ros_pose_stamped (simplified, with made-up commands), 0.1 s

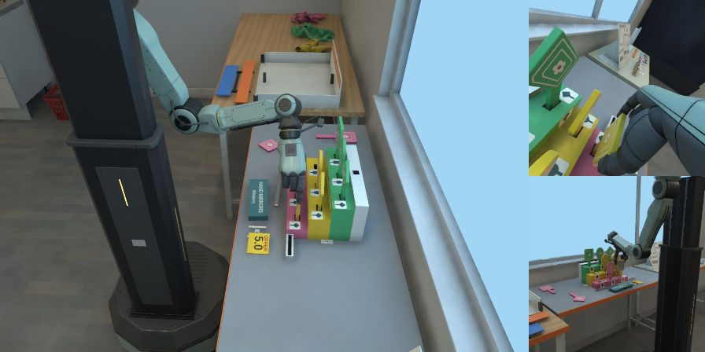R -117 -545 174, 0 -10 -99, -100 1 0, 55, tips 19 5 149, 20 105 150, 8 53 86, -13 48 76. Base. Camera -1079 -495 994, 78 5 -63, 6 -100 -1
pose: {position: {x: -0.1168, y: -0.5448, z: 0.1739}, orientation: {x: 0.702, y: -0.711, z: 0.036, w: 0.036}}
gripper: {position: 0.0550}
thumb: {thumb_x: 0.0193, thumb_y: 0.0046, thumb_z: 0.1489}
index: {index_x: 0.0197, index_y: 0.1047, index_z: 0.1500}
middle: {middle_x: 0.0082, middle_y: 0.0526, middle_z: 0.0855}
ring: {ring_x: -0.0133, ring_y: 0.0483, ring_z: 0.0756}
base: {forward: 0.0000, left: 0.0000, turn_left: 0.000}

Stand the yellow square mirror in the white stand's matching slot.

pose: {position: {x: -0.1166, y: -0.5444, z: 0.1799}, orientation: {x: 0.702, y: -0.711, z: 0.036, w: 0.036}}
gripper: {position: 0.0403}
thumb: {thumb_x: 0.0199, thumb_y: 0.0173, thumb_z: 0.1489}
index: {index_x: 0.0205, index_y: 0.0909, index_z: 0.1500}
middle: {middle_x: 0.0082, middle_y: 0.0527, middle_z: 0.0814}
ring: {ring_x: -0.0133, ring_y: 0.0483, ring_z: 0.0726}
base: {forward: 0.0001, left: 0.0000, turn_left: 0.000}
